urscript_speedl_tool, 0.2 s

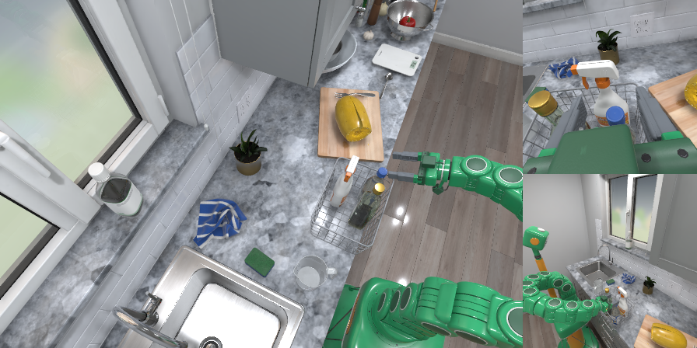R 408 878 522, -87 34 35, 37 0 93, 67. Camera 1169, -2 87 49, 100 2 0

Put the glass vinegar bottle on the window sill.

speedl(in_tool([-0.140, 0.006, -0.073, -0.05, 0.04, -0.02]), a=5)
rq_move(74)
